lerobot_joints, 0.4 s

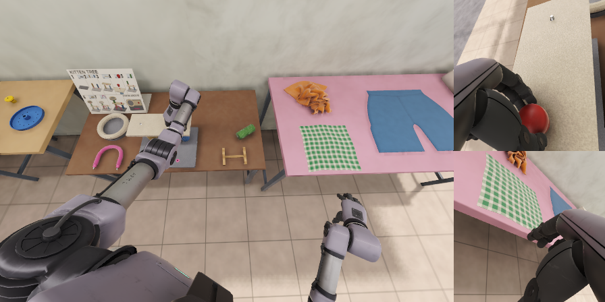R joints -8 20 112 5 -58 5, 469 -390 918, 16 -19 -97, 99 4 15, 96, tips 15 -12 123, 26 105 124, 5 106 125, -16 106 122, -40 102 103. L joints 42 18 45 -7 -106 139, 519 515 909, 19 -2 -98, 88 -45 17, 38, tips 15 -22 125, 23 -75 126, 5 -75 125, -11 -40 66, -27 -38 59. Torso joints 540. Base. Head 28 67. Camera 212 28 1629, 35 19 -92, 47 -88 0
{"right_j1.pos": -7.9, "right_j2.pos": 20.0, "right_j3.pos": 111.8, "right_j4.pos": 5.1, "right_j5.pos": -58.0, "right_j6.pos": 5.0, "right_grip.pos": 100, "right_thumb_x.pos": 15.0, "right_thumb_y.pos": -12.1, "right_thumb_z.pos": 123.0, "right_index_x.pos": 25.9, "right_index_y.pos": 105.5, "right_index_z.pos": 124.4, "right_middle_x.pos": 5.0, "right_middle_y.pos": 106.4, "right_middle_z.pos": 125.3, "right_ring_x.pos": -16.1, "right_ring_y.pos": 106.2, "right_ring_z.pos": 121.7, "right_little_x.pos": -39.7, "right_little_y.pos": 102.1, "right_little_z.pos": 103.2, "left_j1.pos": 41.7, "left_j2.pos": 17.7, "left_j3.pos": 44.6, "left_j4.pos": -7.1, "left_j5.pos": -106.2, "left_j6.pos": 139.4, "left_grip.pos": 39, "left_thumb_x.pos": 15.3, "left_thumb_y.pos": -22.4, "left_thumb_z.pos": 124.8, "left_index_x.pos": 23.0, "left_index_y.pos": -75.0, "left_index_z.pos": 125.7, "left_middle_x.pos": 5.0, "left_middle_y.pos": -75.4, "left_middle_z.pos": 125.3, "left_ring_x.pos": -11.3, "left_ring_y.pos": -40.2, "left_ring_z.pos": 65.8, "left_little_x.pos": -27.1, "left_little_y.pos": -37.9, "left_little_z.pos": 59.2, "t1.pos": 539.8, "forward.pos": 0.0, "left.pos": 0.0, "turn_left.pos": 0.0, "pan.pos": 28.1, "tilt.pos": 66.6}

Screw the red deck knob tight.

{"right_j1.pos": -7.9, "right_j2.pos": 20.1, "right_j3.pos": 111.8, "right_j4.pos": 5.1, "right_j5.pos": -58.0, "right_j6.pos": 5.0, "right_grip.pos": 100, "right_thumb_x.pos": 15.0, "right_thumb_y.pos": -12.0, "right_thumb_z.pos": 123.1, "right_index_x.pos": 25.9, "right_index_y.pos": 105.4, "right_index_z.pos": 124.4, "right_middle_x.pos": 5.0, "right_middle_y.pos": 106.3, "right_middle_z.pos": 125.3, "right_ring_x.pos": -16.1, "right_ring_y.pos": 106.2, "right_ring_z.pos": 121.8, "right_little_x.pos": -39.7, "right_little_y.pos": 102.0, "right_little_z.pos": 103.2, "left_j1.pos": 34.1, "left_j2.pos": 17.9, "left_j3.pos": 56.8, "left_j4.pos": -10.7, "left_j5.pos": -102.6, "left_j6.pos": 118.8, "left_grip.pos": 21, "left_thumb_x.pos": 16.3, "left_thumb_y.pos": -34.6, "left_thumb_z.pos": 121.7, "left_index_x.pos": 22.0, "left_index_y.pos": -65.3, "left_index_z.pos": 123.7, "left_middle_x.pos": 5.0, "left_middle_y.pos": -65.7, "left_middle_z.pos": 123.3, "left_ring_x.pos": -11.4, "left_ring_y.pos": -40.3, "left_ring_z.pos": 61.7, "left_little_x.pos": -27.1, "left_little_y.pos": -37.9, "left_little_z.pos": 55.8, "t1.pos": 539.8, "forward.pos": 0.0, "left.pos": 0.0, "turn_left.pos": 0.0, "pan.pos": 28.1, "tilt.pos": 66.6}
